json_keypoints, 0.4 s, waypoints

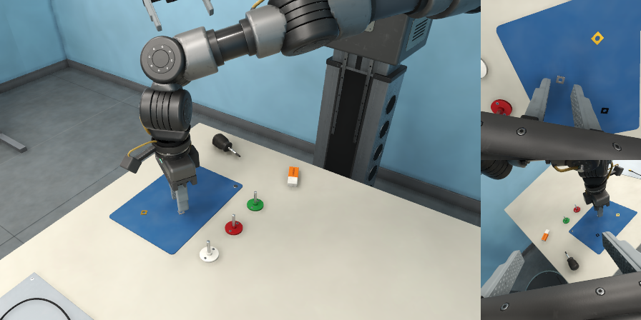R 410 -209 318, 27 77 -58, 88 -44 -17, 110. L 624 -17 39, 0 1 -100, -36 -93 0, 30. Camera 962 457 567, -59 -54 -60, -67 74 0
{"right": {"points": [377.6, -301.8, 387.3, 352.7, -180.8, 329.4, 467.5, -237.6, 307.1]}, "left": {"points": [624.3, -17.7, 158.7, 614.8, -40.4, 38.6, 633.0, 6.3, 38.8]}}

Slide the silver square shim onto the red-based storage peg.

{"right": {"points": [377.5, -301.5, 387.6, 352.6, -180.5, 329.6, 467.4, -237.4, 307.4]}, "left": {"points": [624.9, -16.1, 132.0, 618.4, -33.1, 11.9, 632.1, 1.4, 12.0]}}
